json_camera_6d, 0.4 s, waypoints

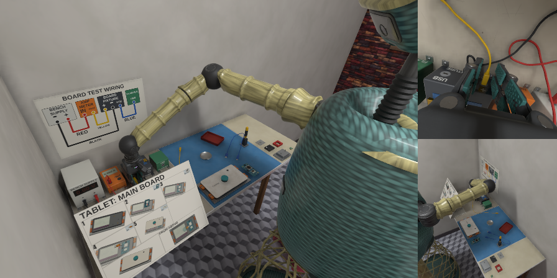R -359 202 1067, -9 76 64, -77 35 -53, 29. Base. Camera 853, 4 -81 -59
{"arm": {"position": [-0.359, 0.202, 1.067], "rotation": [0.631, 0.544, -0.553, -0.770, 0.353, -0.532], "gripper": 0.029}, "base": [0.000, 0.000, 0.000]}

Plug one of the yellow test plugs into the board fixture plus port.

{"arm": {"position": [-0.347, 0.176, 1.051], "rotation": [0.603, 0.589, -0.537, -0.781, 0.301, -0.547], "gripper": 0.029}, "base": [0.000, 0.000, 0.000]}
